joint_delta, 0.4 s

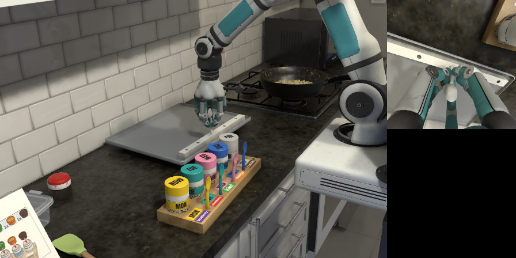R joints 2 19 112 0 50 -56, 545 -20 96, 0 0 -100, 58 81 0, 14, tips 0 -13 147, 13 -4 147, 10 15 146, -9 12 147, -11 -3 147. Torso joints 701. Base. Camera -153 1090 616, 53 -76 -38, -83 -56 -4

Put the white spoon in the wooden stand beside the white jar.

R501501499506501500486t500508499i497501500m496494500r504493500l503501500
